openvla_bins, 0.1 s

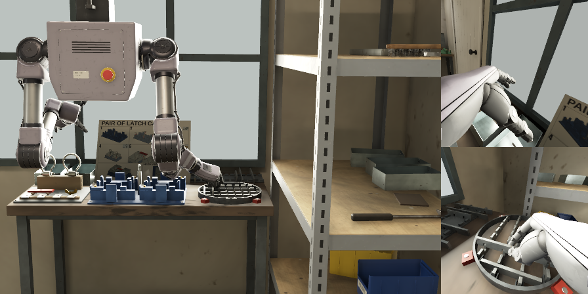R -32 154 2177, 9 73 68, 99 -11 -1, 0, tips 15 41 123, 21 55 125, 5 55 125, -12 43 55, -28 40 51. L -629 -89 2305, 23 47 85, 87 30 -39, 96, tips 15 12 123, 26 -105 124, 5 -106 125, -16 -106 122, -40 -102 103. Base. Camera 589, 1 -98 -18

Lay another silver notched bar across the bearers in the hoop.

127 129 128 128 128 128 0 128 128 128 128 128 128 128 128 128 128 128 128 128 128 128 128 128 128 128 128 128 255 128 128 128 128 128 128 128 128 128 128 128 128 128 128 128 128 128 128
